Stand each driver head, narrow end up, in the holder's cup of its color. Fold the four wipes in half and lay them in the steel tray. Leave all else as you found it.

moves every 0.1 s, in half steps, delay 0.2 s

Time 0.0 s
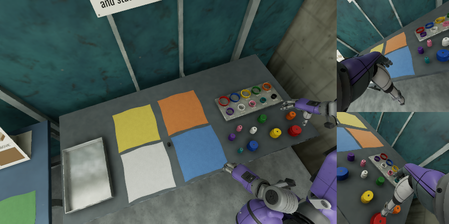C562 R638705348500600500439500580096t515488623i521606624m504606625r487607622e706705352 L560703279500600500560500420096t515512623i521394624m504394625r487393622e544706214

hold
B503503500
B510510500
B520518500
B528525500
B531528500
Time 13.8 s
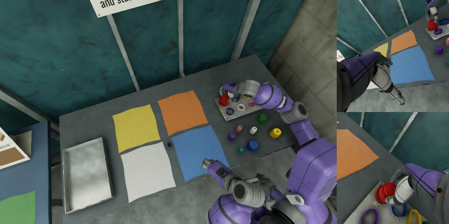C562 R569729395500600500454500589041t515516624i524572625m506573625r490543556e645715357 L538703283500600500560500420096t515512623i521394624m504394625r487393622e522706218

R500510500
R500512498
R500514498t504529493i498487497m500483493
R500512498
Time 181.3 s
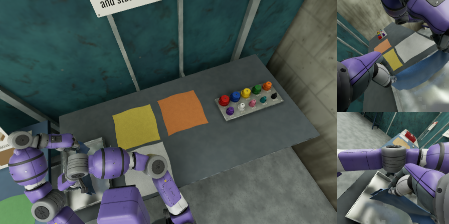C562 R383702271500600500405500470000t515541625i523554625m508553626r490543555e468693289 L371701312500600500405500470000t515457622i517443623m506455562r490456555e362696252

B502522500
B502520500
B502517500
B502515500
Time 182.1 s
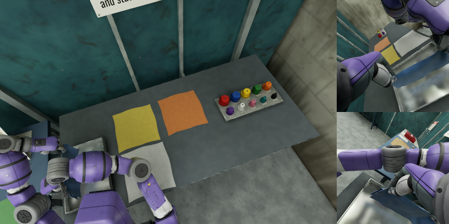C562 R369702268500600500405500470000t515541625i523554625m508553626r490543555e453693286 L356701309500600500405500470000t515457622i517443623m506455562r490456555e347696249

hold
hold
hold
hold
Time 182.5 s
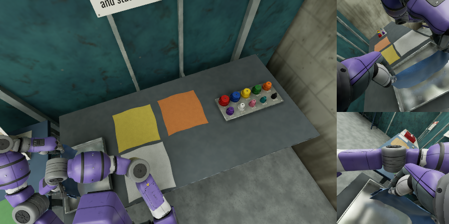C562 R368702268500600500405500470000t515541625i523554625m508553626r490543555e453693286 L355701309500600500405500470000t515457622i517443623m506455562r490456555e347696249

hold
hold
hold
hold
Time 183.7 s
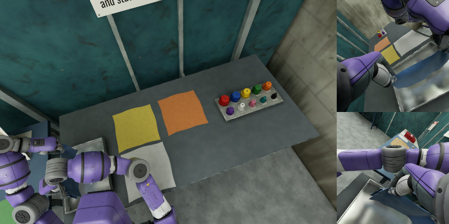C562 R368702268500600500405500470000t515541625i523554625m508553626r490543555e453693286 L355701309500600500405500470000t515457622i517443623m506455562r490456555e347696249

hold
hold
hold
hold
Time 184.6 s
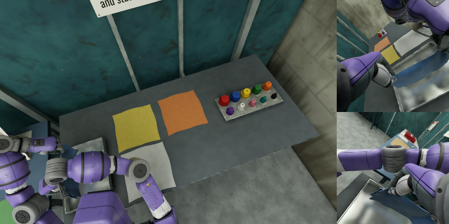C562 R368703268500600500405500470000t515541625i523554625m508553626r490543555e453693286 L355701309500600500405500470000t515457622i517443623m506455562r490456555e346696249

Re509484507 L500500500e481488485
R500504502e511484507 Le479488485
Re511482507 Le481486485
Re510480505 Le483484485
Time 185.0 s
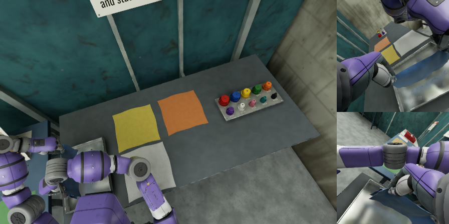C562 R368703268500600500405500470000t515541625i523554625m508553626r490543555e454690287 L355701309500600500405500470000t515457622i517443623m506455562r490456555e343694247

R500500498e510480505 Le485484485
Re510478503 Le485482485
R500500500e510478503 Le487478485
Re508480503 L500500500e491480487
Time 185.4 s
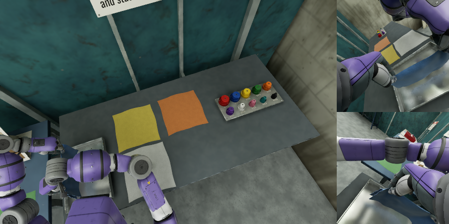C562 R368703268500600500405500470000t515541625i523554625m508553626r490543555e456685288 L355701309500600500405500470000t515457622i517443623m506455562r490456555e340690244

R500500500e506486502 Le493486490
R500500500e504490500 L500498500e496492494
L500498500e498496498
hold
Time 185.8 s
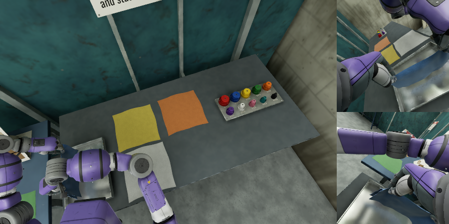C562 R368703268500600500405500470000t515541625i523554625m508553626r490543555e458682289 L355701309500600500405500470000t515457622i517443623m506455562r490456555e338687241

hold
hold
hold
R496500498 L496500498
R492504497 L494504496
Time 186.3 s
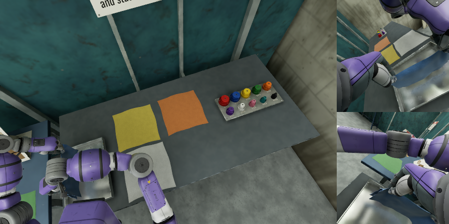C562 R368703268500600500405500470000t515541625i523554625m508553626r490543555e458682289 L355701309500600500405500470000t515457622i517443623m506455562r490456555e338687241

R488508497 L488508497
R486510495 L486510495
R482512495e487498493 L482514495
R478516494e487490489 L480518493
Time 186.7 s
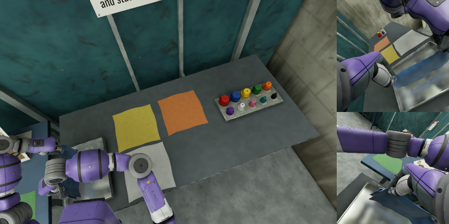C562 R366704268500600500405500470000t515541625i523554625m508553626r490543555e456682288 L354702309500600500405500470000t515457622i517443623m506455562r490456555e337688241

R480518493e487498493 L478520494500502500500
R483520493e486512499 L481520493
R494524498e496516506 L494524498
R504526502 L506526502
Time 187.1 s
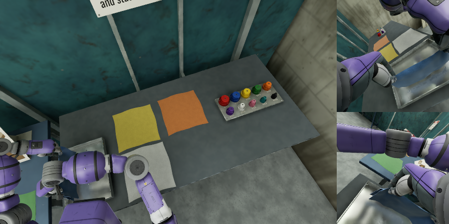C562 R362707266500600500405500470000t515541625i523554625m508553626r490543555e453682287 L349706307500600500404500471000t515457622i517443623m506455562r490456555e335690239

R514524505 L514524505
R519524507 L518522505
R520522507 L520522507
R520520507 L520522507
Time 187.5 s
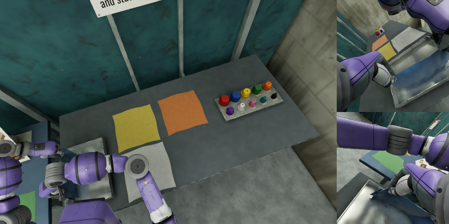C562 R363712267500600500405500470000t515541625i523554625m508553626r490543555e456685289 L351711308500600500404500471000t515457622i517443623m506455562r490456555e333693238

R520522507 L520522507
R520520507 L518520505
R520520505 L518520505
R520522507 L520520507
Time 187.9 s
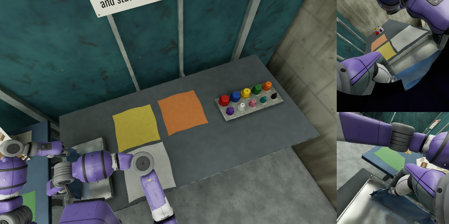C562 R368717268500600500405500470000t515541625i523554625m508553626r490543555e461688292 L355716309500600500404500471000t515457622i517443623m506455562r490456555e332696238

R520524507 L520522507e496504502
R519522507 L520522507e498502498
R518520505 L520522505
R518520505 L520522505
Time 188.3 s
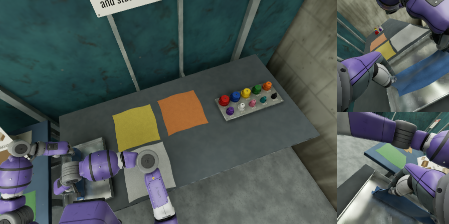C562 R372722270500600500405500470000t515541625i523554625m508553626r490543555e465691295 L359720310500600500404500471000t515457622i517443623m506455562r490456555e332697238

R516516505e518500505 L514518505
R512512505e514498503 L510512505
R506506502e506500502 L506506502
Li503520491
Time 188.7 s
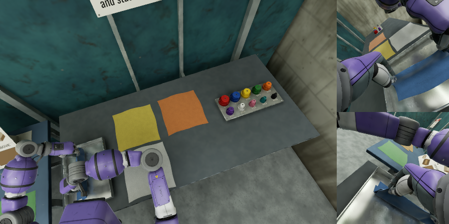C562 R375725271500600500405500470000t515541625i523554625m508553626r490543555e469692296 L363724311500600500404500471000t515457622i517443623m506455562r490456555e332698239

hold
Li502520491
hold
hold
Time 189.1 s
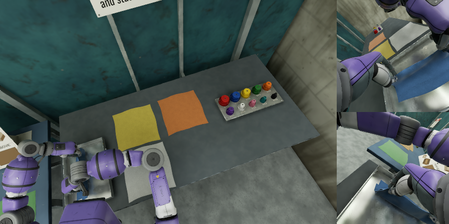C562 R376726271500600500405500470000t515541625i523554625m508553626r490543555e469692296 L363725311500600500404500471000t520457622i524444624m506455562r490456555e332699239

Lt503480491
Li504521491
hold
R504502502 L502502502t504479491
R506506502 L506506504
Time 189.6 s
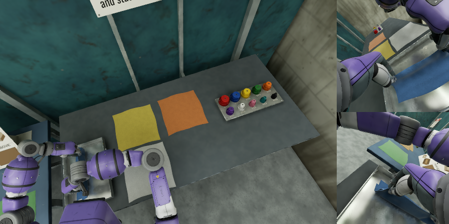C562 R376726271500600500405500470000t515541625i523554625m508553626r490543555e469692296 L363725311500600500404500471000t514457622i516443624m506455562r490456555e332699239

R512510503 L512510505t504478490i504522490
R516514505 L516516505
R519516507 L520518505
R520518507 L520520505
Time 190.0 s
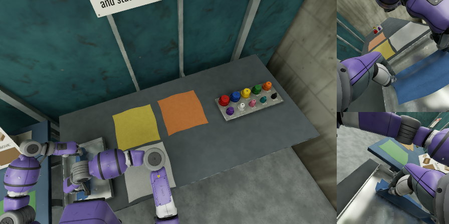C562 R378728271500600500405500470000t515541625i523554625m508553626r490543555e471693297 L365727312500600500404500471000t515457622i517443624m506455562r490456555e332700239

R520518507 L520518507
R520518507500502498500 L520518507
R520518507 L520520507
R518518505 L519520507
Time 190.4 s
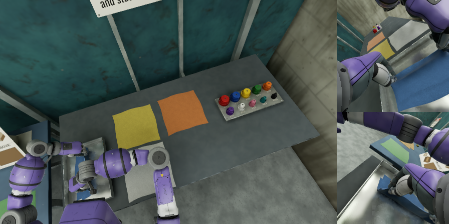C562 R382731273500600500404500471000t515541625i523554625m508553626r490543555e476696298 L370731313500600500404500471000t515457622i517443624m506455562r490456555e332701240

R518518505 L520520507
R520518507 L520518507
R520518507 L520518507
R520518507 L520520507
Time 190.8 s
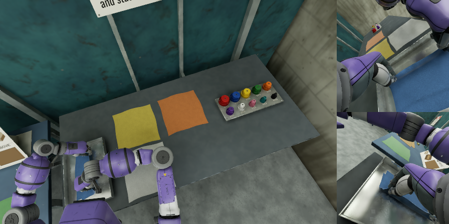C562 R386735274501600500404501471000t515541625i523554625m508553626r490543555e480698299 L374735315500600500404500471000t515457622i517443624m506455562r490456555e333703242

R518518505 L519520507
R519518507 L518520505
R519516507 L518518505
R516514505e520502501 L516514505e504498504
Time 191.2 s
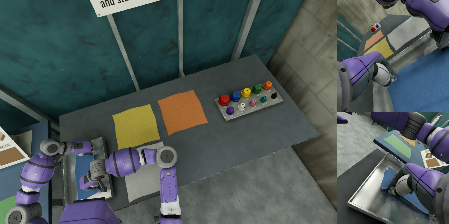C562 R390739275500600500404500471000t515541625i523554625m508553626r490543555e484701300 L378739316500600500404500471000t515457622i517443624m506455562r490456555e334705243

R512510503 L512510503
R508508501 L508506503
R504506502 L504508502
hold
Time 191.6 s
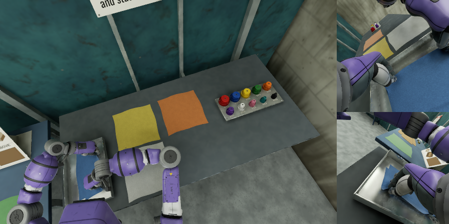C562 R393741276500600500404501471000t515541625i523554625m508553626r490543555e487702300 L381741317500600500404500471000t515457622i517443624m506455562r490456555e335705244

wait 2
Rt502521491i499492497m498490495r500500501 Lt502482492i502519492m500500501r500501501
Rt501506496i500501499m498500497r500499505 Lt501497498i500507497m500500502r500502505
Rt500490499i500510500m499511499r500496507 Lt500512501i498494500m500503508r500504507
Rt500485500i500513501m499514500r500497507 Lt501517502i499490501m500501510r500502507
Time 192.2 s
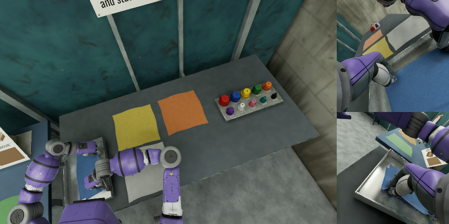C562 R393742276501600500404501471000t515541625i523554625m507553626r490543557e487702300 L381742317500600500404500471000t514457622i516443624m506455563r490458557e335705244

Rt500483501i500513501m500514501r500499506 Lt501519502i499488502r500501506
Rt499490500i500506500m500507500r500501504 Lt500510501i499493501m500499505r500500504
Rt500497500m500502500 Lt500503500i500498500
Rm500499500 Lt500499500i500501500
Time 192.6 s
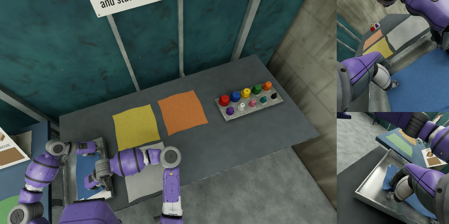C562 R393742276501600500404501471027t515526625i523568625m506568625r490540565e487702300 L381742317500600500404500471016t515475624i515432625m506456573r490460565e335705244

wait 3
R500496500 L500494500
R500490500 L500488500
R498484498 L498482498
R496480498 L496480498
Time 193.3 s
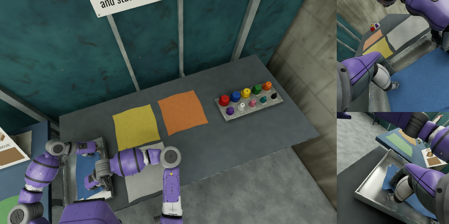C562 R393741276501600500404501471026t515526625i523568625m506567625r490541566e487701300 L381741317500600500404500471014t515474624i515433625m507456574r490460566e335705244

R490476499 L488476495
R484476497500498502500 L481476491
R476484494 L473484486
R470492494 L471494484
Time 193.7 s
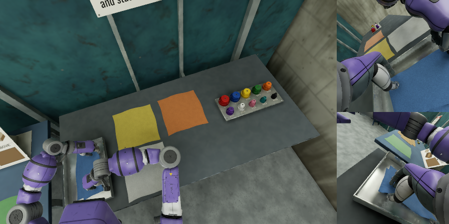C562 R392737276500600500404500471026t515526625i523568625m506567625r490541566e485699300 L379736316500600500404500471014t515474624i515433625m507456574r490460566e334703243

R466498494 L469500482
R466500496 L469500482
R468504496 L469500482
R468506494e468494496 L469504482e487498481
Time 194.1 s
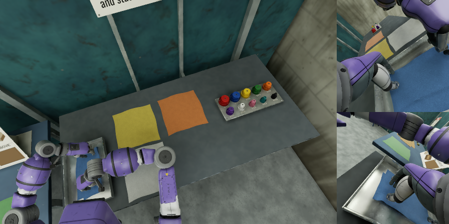C562 R385735275500600500405500470026t515526625i523568625m506567625r490541566e478699299 L373735313500600500404500471014t515474624i515433625m507456574r490460566e331704239

R476510496 L475510486
R484514497 L483514491
R494516498 L492516497
R498512500 L498514498
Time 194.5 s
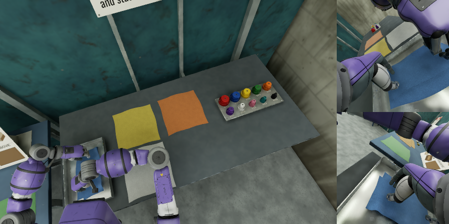C562 R380737274500600500405500470026t515526625i523568625m506567625r490541566e473699298 L367736309500600500404500471014t515474624i515433625m507456574r490460566e329704236

R500506500
hold
hold
R500504500 L500504500
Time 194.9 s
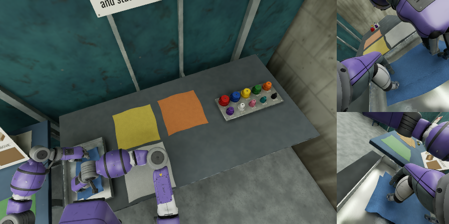C562 R379739274500600500405500470026t515526625i523568625m506567625r490541566e473700299 L367739309500600500404500471014t515474624i515433625m507456574r490460566e328705235

R500508500 L498510500
R500512500 L498512502
R500510502498502498500 L498510502
R500508502 L500508500
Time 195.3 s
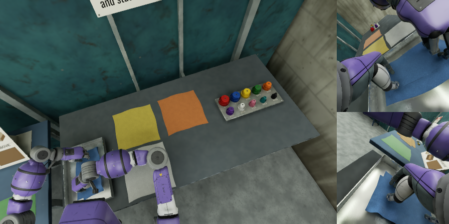C562 R379740274500600500405500470026t515526625i523568625m506567625r490541566e473700299 L366740309500600500404500471014t515474624i515433625m507456574r490460566e328706235

R498506500 L500506500
L500504500
hold
hold
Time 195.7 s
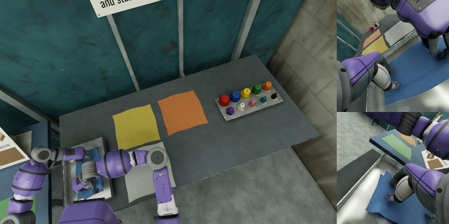C562 R379741274500600499404500471026t515526625i523568625m506567625r490541566e473701299 L366741309500600500404500471014t515474624i515433625m507456574r490460566e328707235

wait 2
R500502500
L500502500
R500504500
L500502500
R502504500 L500502500
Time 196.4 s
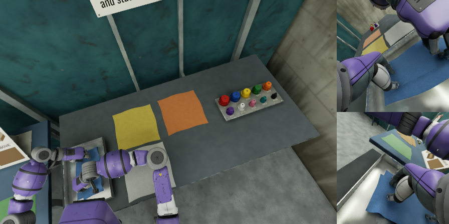C562 R379742274500600499404500471026t515526625i523568625m506567625r490541566e473701299 L366742309500600500404500471014t515474624i515433625m507456574r490460566e328707235

Ri501500500
L500502500
R498502500i501500501m500501500 L498502500
R492502501 L494502498
R490502499 L492502499
R488502497 L490502499
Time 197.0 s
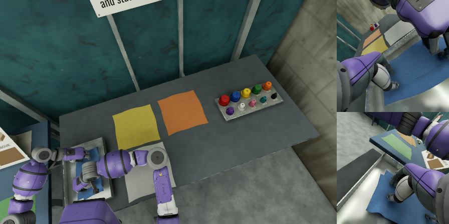C562 R379742274500600499404500471026t515526625i524567625m506567625r490541566e473701299 L366742309500600500404500471014t515474624i515433625m507456574r490460566e328707235

R488502497t499500500i500501500 L492502499
R488502499 L492502499i499500500
R488502499 L492502499
R488502499i500502500 L490500499t499501501
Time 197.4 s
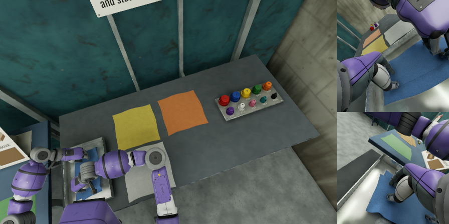C562 R376742273500600499404500471026t515526625i524566626m506568625r490541566e470701298 L364742309500600500404500471014t515473624i515433625m507456574r490460566e327707234

R488502499t501500500 L490502499
R488502499 L492502499
R488502499 L492502499
R488502499i499501500 L490502499
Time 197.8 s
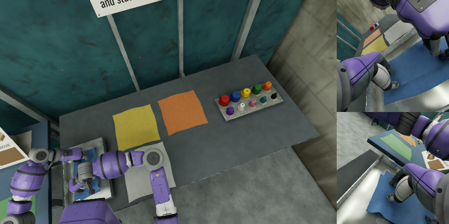C562 R374742273500600499404500471026t515526625i524567625m506568625r490541566e468702298 L363742308500600500404500471014t515473625i515432625m507456574r490460566e327707234

R490502499 L492502499t500502500
Rt500501500m500500501
Lt501502500
hold
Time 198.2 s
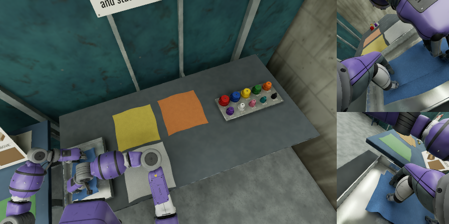C562 R372742273500600499404500471026t515526625i523567625m506567625r490541566e466702297 L361742308500600500404500471014t514473625i515432625m507456574r490460566e327708233

Rt499501499 Li501500500
R500500500i501501501 L500498500
R500498500 L500494500
R500494500502500500500t500499500 L500490500
R500488500 L500484498i499500500
R500486496502498502500t500499501i500499500 L499482492t500499500
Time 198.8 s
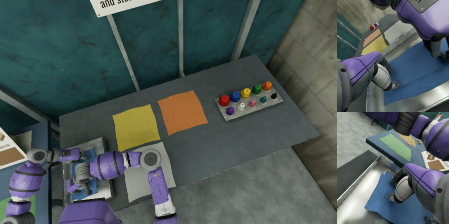C562 R372741273500600499404500471025t515527624i524568626m506567626r490541566e466701297 L361741308500600500404500471015t515474625i516432625m507456574r490460566e327707233

R499486492504498502500i500499499m500500499 L499486482500500498500
R499488488508500501500 L496492474500500494500
R499492484516500501500 L494496470502500494500
R501496480520498501500 L496500470502500494500
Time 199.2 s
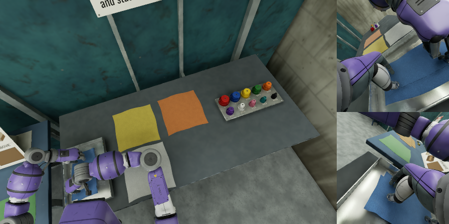C562 R372739272500600502405500470026t515526625i524567626m506567625r490541566e466699297 L361738306501600500404501471015t515474625i515432625m507456574r490460566e325707231

R501498478520498501500 L496500470502500494500
R500498476520500503500 L496500470502500494500
R498500476522500503500 L496500468502500494500
R498500476522498503500 L496500468502500494500
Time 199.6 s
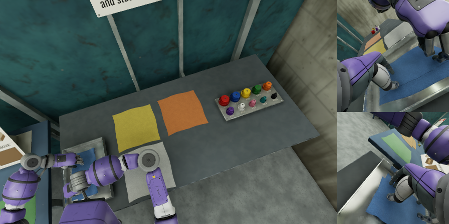C562 R372738268499599516405504470026t515526625i524567625m506567625r490541566e464693295 L360738299505600501405506471014t515474625i515432625m507456574r490460566e322709224

R498500476522498501500e485464483 L496500470502500494500
R501500478520500501500 L496500470502500494500
R501502482518500501500 L496500470502500494500e490500467
R499506486514498501500 L496504474502500494500
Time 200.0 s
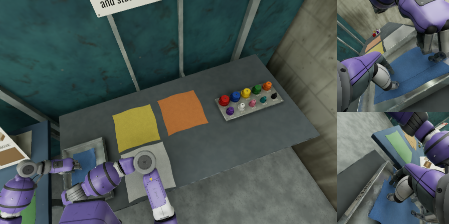C562 R371738264497595531405507470026t515526625i524567625m506567625r490541566e461686292 L360738293510599503405510471014t515474625i515432625m507456574r490460566e319710217

R499510492 L497508480
R500512494 L499512488
R500510498 L500512494
hold
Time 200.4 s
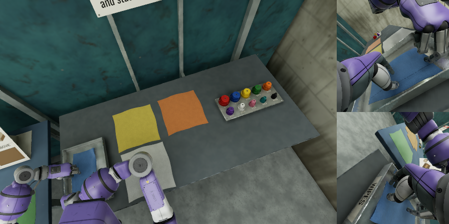C562 R371739262497592539405509470026t515526625i524567625m506567625r490541566e459685290 L359739288513599504405513471014t515474625i515432625m507456574r490460566e318711212

R500502500 L500504500
hold
hold
hold
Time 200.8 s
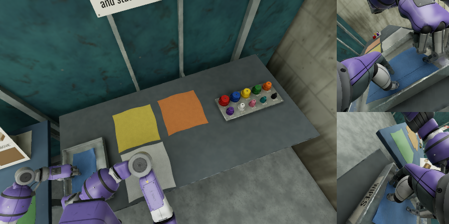C562 R371740261497592538405509470026t515526625i524567625m506567625r490541566e459685290 L359740288513599504405513471014t515474625i515432625m507456574r490460566e318711212

hold
R500502500
R500504502 L500504500
R500506502 L500506500
R498508504 L500508500
L500506500
R500506502
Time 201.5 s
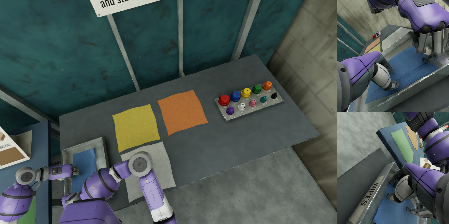C562 R371741262496592538405509470026t515526625i524567625m506567625r490541566e459686291 L359741288513599504405513471014t515474625i515432625m507456574r490460566e318711212

Ri500501501
hold
R500502500i500502501
Lt500501500
hold
Ri501503501 L500502500
